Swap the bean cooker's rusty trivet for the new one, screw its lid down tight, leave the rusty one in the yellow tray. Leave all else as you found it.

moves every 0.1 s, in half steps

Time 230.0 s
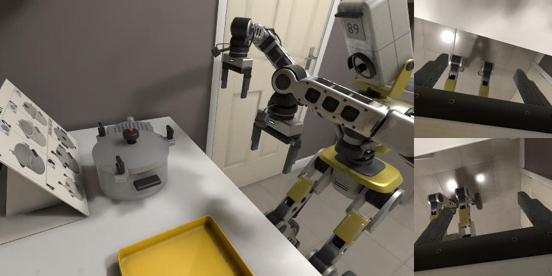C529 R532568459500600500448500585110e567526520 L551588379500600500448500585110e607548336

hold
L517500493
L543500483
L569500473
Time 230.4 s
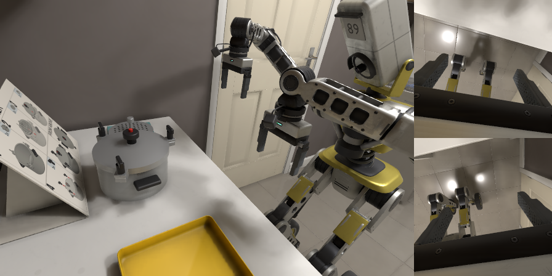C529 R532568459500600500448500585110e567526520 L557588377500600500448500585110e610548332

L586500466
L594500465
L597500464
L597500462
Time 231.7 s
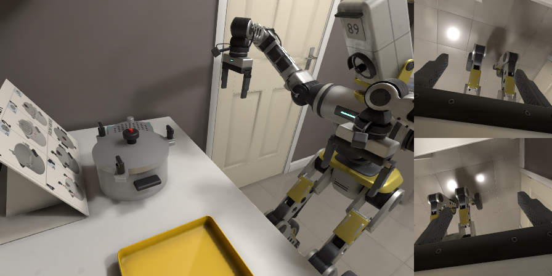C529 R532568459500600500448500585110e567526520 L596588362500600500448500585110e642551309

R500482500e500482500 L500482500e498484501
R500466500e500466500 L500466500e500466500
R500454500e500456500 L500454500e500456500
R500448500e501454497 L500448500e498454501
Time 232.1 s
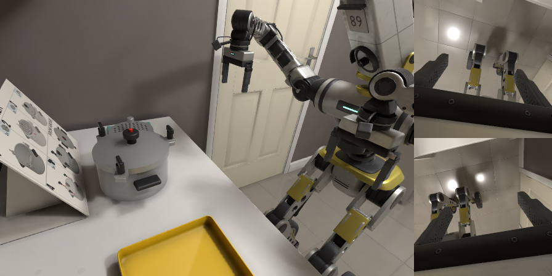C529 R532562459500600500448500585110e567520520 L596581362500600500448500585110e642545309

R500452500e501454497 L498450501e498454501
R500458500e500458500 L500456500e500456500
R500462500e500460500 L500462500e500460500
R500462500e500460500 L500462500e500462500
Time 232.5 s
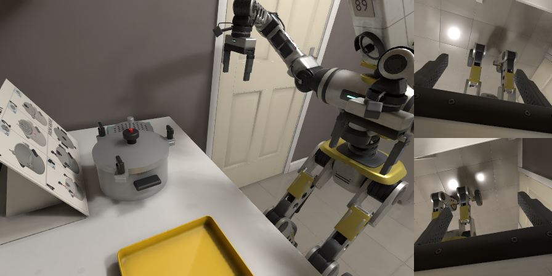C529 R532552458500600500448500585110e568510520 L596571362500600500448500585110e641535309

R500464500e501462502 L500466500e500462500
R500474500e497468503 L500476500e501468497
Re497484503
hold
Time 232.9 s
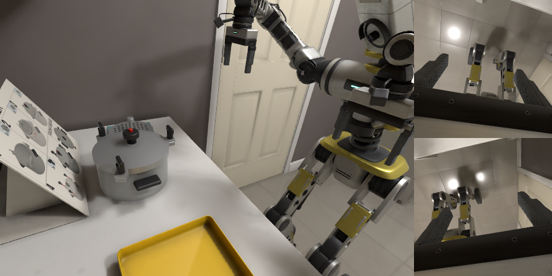C529 R532546458500600500448500585110e567504520 L596566362500600500448500585110e641529309

R500502500
hold
hold
B503500500
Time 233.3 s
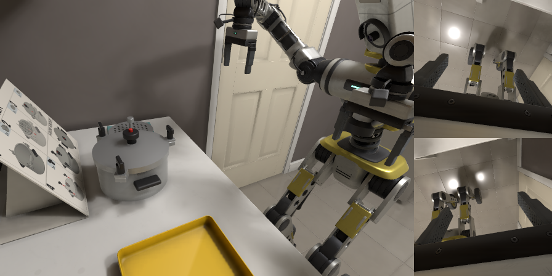C529 R532547459500600500448500585110e567504520 L596566362500600500448500585110e642529309

B513500500
B528500500
B543500500
B552500500
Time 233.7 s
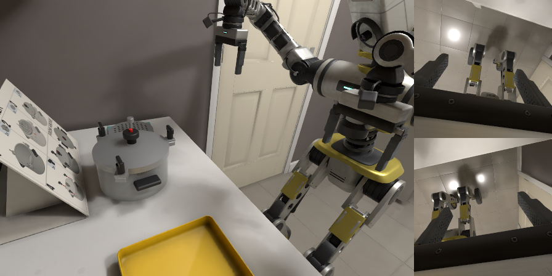C529 R521547452500600500448500585110e558504515 L585566355500600500448500585110e633529304

B553500500
B547500500
B536500500
B520500500
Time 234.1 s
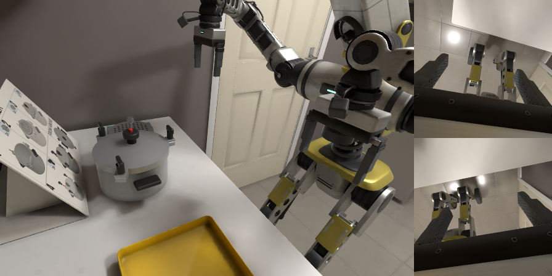C529 R505547441500600500448500585110e541504504 L568567345500600500448500585110e615529293

hold
B499500500
B500500500
B503500500
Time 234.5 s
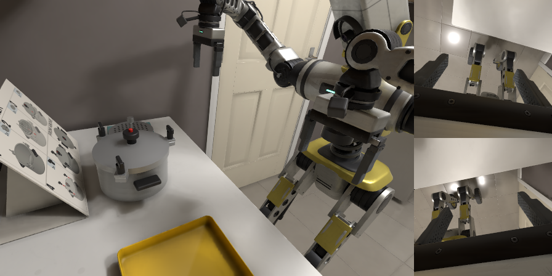C529 R505547441500600500448500585110e540504503 L568566345500600500448500585110e614529292

B504500500
B505500500
B506500500
B507500500
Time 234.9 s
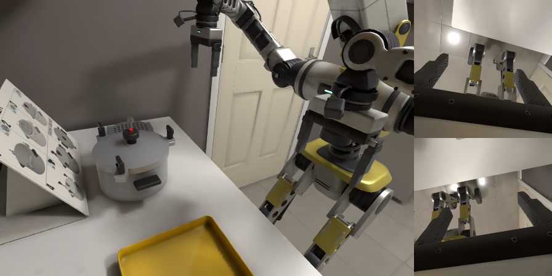C529 R503547441500600500448500585110e538504502 L567566344500600500448500585110e612529291

B507500500
B508500500
B509500500
B509500500
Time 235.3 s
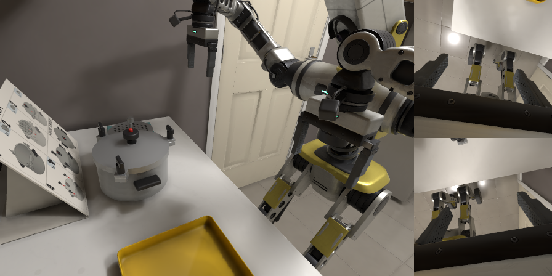C529 R500547438500600500448500585110e535504501 L563566342500600500448500585110e609529289

B509500500
B510500500
B511500500
B511500500
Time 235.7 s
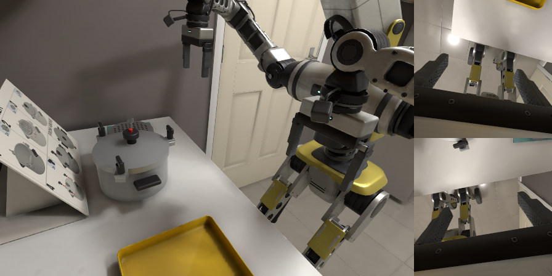C529 R496547436500600500448500585110e531504498 L560566340500600500448500585110e606529287

B511500500
B510500500
B511500500
B511500500
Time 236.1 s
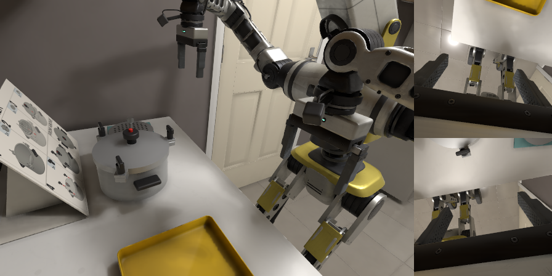C529 R492547434500600500448500585110e528504496 L556566337500600500448500585110e602529285

B511500500
B510500500
B510500499
B510500499
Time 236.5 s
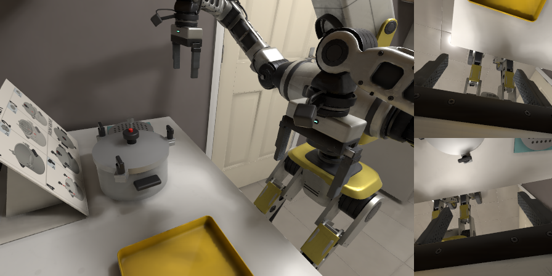C529 R488547432500600500448500585110e524504494 L552566335500600500448500585110e598529282

B510500500
B509500501
B508500500
B507500500
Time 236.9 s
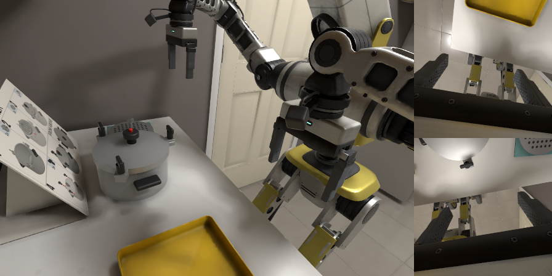C529 R485547430500600500448500585110e520504492 L549566333500600500448500585110e595529280

B507500500
B506500500
B505500500
B504500500
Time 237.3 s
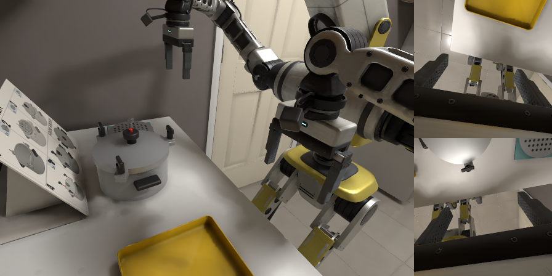C529 R483547428500600500448500585110e518504490 L547566332500600500448500585110e592529279

B504500500
hold
B502500500
hold
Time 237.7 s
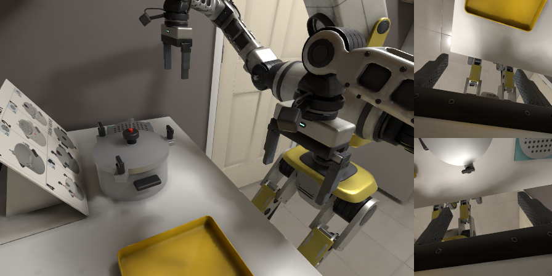C529 R482547428500600500448500585110e517504490 L546566331500600500448500585110e591529278

hold
hold
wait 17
R499500503500502500500
R498500507500506500500
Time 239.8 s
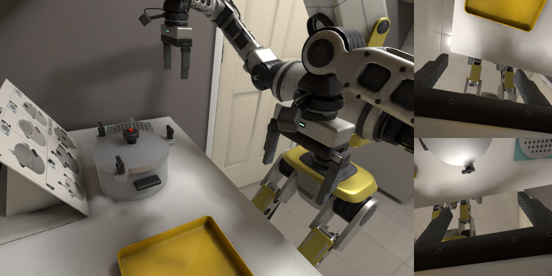C529 R482547428500600500448500585110e517504490 L546566331500600500448500585110e591529278

R499500513497512499500
R498502518497516499500e510510515
R497504525497520499500e513510516
R498504527495524498500e513514521
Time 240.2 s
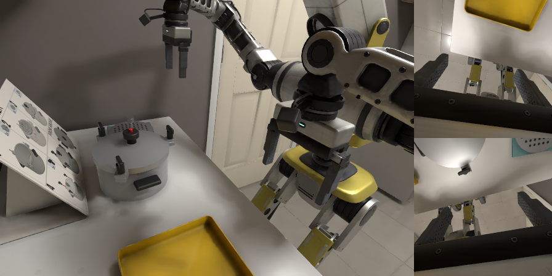C529 R482547432501600498458502591110e519506492 L546567331500600500448500585110e591529278

R497504531494528496500e514520525
R498508533494532496500e514524525
R499512535493536494500e515528526
R501514534493536492500e513532527
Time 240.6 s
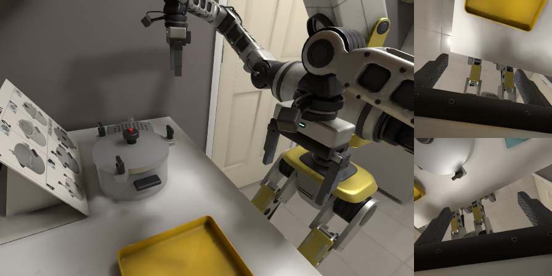C529 R481549438503600493481508598110e522512498 L546566331500600500448500585110e591529278

R502518532492538490500e510536526
R503522529493540488500e508542525
R503526525492540486500e505548524
R502530516490538487500e501550519
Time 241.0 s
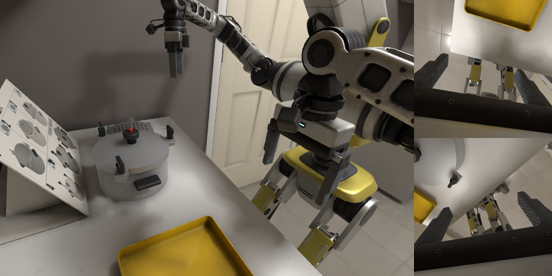C529 R482553445508598485511514598110e524521504 L546566331500600500448500585110e591529278

R501532508490536485500e498552516
R500534500491534482500e488554509
R496534491493534481500e483558505
R494532481493530481500e476558499
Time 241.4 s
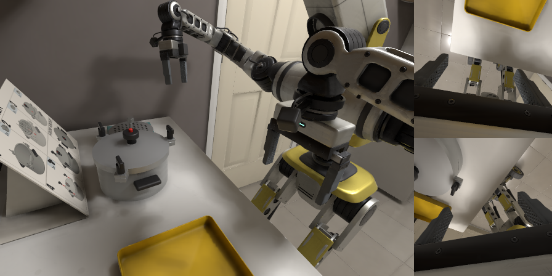C529 R481560445515596475538518591110e522533506 L546566331500600500448500585110e591529278

R493530471493526481500e466556490
R493528460494524481500e458548482
R492526452499522481500e456546475
R491520445502518484500e453536467 Le501498502
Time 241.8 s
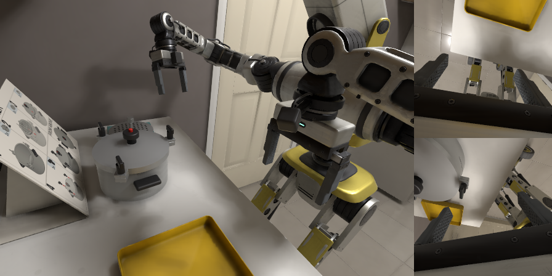C529 R480566437523592468556515581110e514544502 L546566331500600500448500585110e591529278

R492514441504516488500e448524462
R490508437507514491500e449514458
R491506435510512492500e449504452 Le500500500
R490502437513512495500e450494451
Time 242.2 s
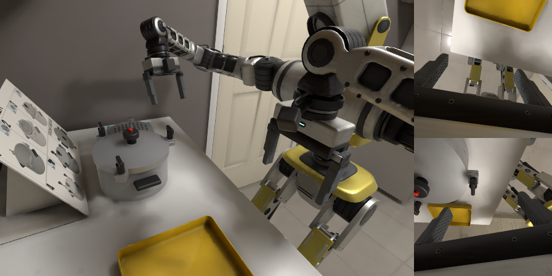C529 R478569426527591469565507576110e503547493 L546566331500600500448500585110e591529278

R488496438514512499500e455486447 Le500502500
R487492441516510502500e460476447 Le500500500
R487490445516510507500e463472446
R486488448516510509500e469468448
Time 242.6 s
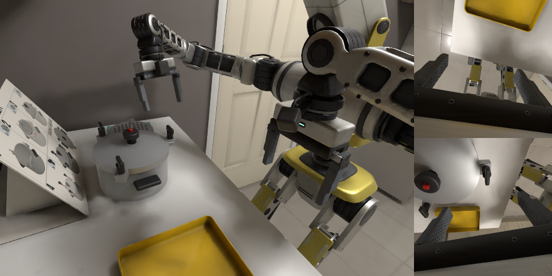C529 R475567411524595479571498570110e494543481 L546566331500600500448500585110e591529278

R486488454517512510500e474462450
R484486459516512513500e483454457
R484484465514510514500e486458460
R484482472514510514500e489462461
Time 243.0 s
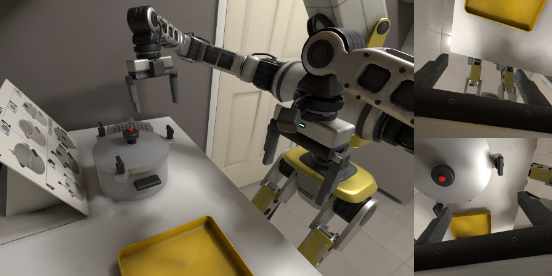C529 R472564402514598489577496563110e489534471 L546567331500600500448500585110e591529278

R486482475514512514500e493462466
R488484481511510513500e498466473
R490484485509508512500e500470478
R489488489506508510500e502474484
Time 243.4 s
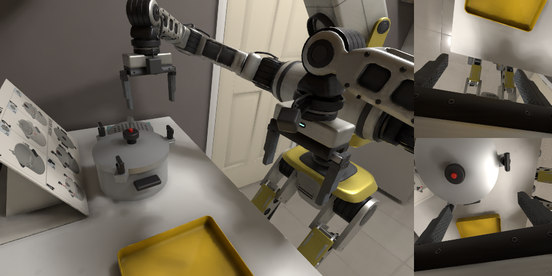C529 R469561398505600497582498557110e489527465 L546567331500600500448500585110e591529278

R493490492506506509500e502480488
R496492495504504505500
hold
R498500501501500502500
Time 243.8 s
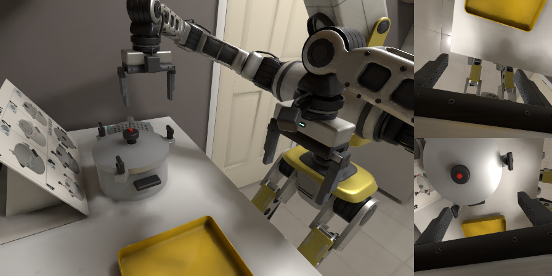C529 R468559397501600500584499554110e489524463 L546566331500600500448500585110e591529278

hold
R500500500
hold
R496508489500500500460
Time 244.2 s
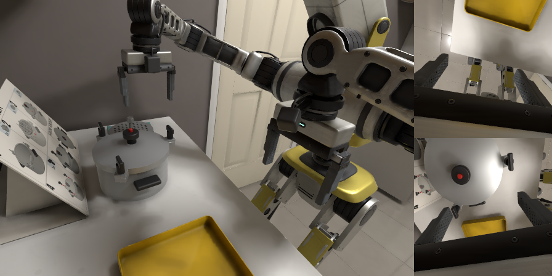C529 R468559396500600500584500554105e489524463 L546566331500600500448500585110e591529278

R485526467500500500460
R474544446500500500460
R468558429500500500475
R465564422
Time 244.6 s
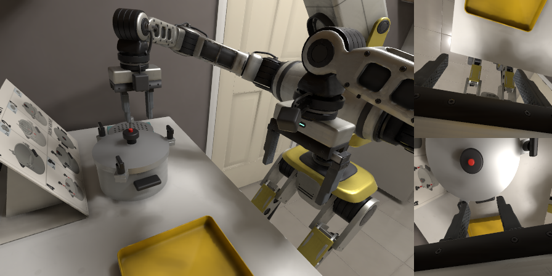C529 R462569384500600501584500554045e486526453 L546566331500600500448500585110e591529278

R463566418
R465562423
R470552435
R477538453
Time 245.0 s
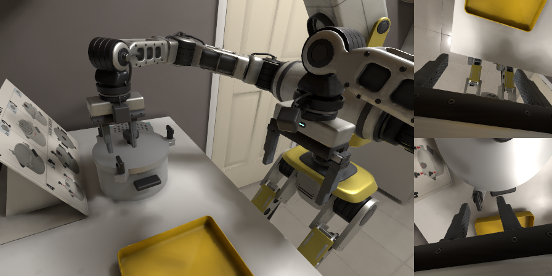C529 R456581369500600501584499554045e484531436 L546566331500600500448500585110e591529278

R489518477
hold
hold
hold
